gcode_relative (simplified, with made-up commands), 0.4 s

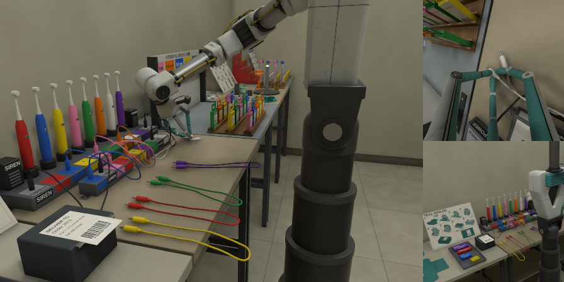R 488 -498 16, -22 -57 -79, 27 74 -61, 9, tips 0 -10 198, 11 5 199, -10 3 199. Base. Camera 45 644 391, 28 -91 -31, -96 -29 -1

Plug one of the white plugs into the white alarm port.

G91 G1 X-23.1 Y15.9 Z36.5 A4.0 B0.2 C8.8 S0.0
